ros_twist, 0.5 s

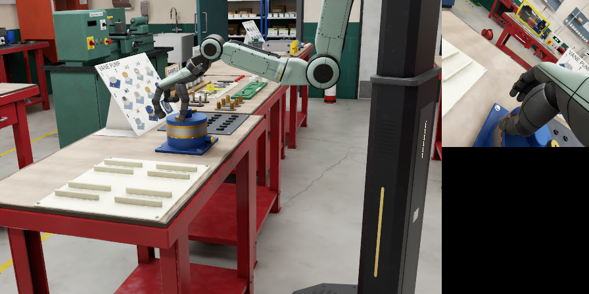R 550 243 124, 10 3 -99, 94 34 10, 51, tips 24 16 149, 31 86 149, 8 86 150, -13 48 80. Base. Camera -506 1352 490, 58 -76 -30, -80 -60 -2

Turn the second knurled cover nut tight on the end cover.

twist: {linear: {x: 0.033, y: -0.024, z: -0.001}, angular: {x: 0.00, y: 0.00, z: 0.00}}
gripper: {position: 0.036}
thumb: {thumb_x: -0.003, thumb_y: 0.019, thumb_z: -0.002}
index: {index_x: 0.000, index_y: 0.000, index_z: 0.000}
middle: {middle_x: 0.000, middle_y: 0.000, middle_z: 0.000}
ring: {ring_x: 0.000, ring_y: 0.000, ring_z: 0.000}
cmd_vel: {linear: {x: 0.000, y: 0.000}, angular: {z: 0.002}}
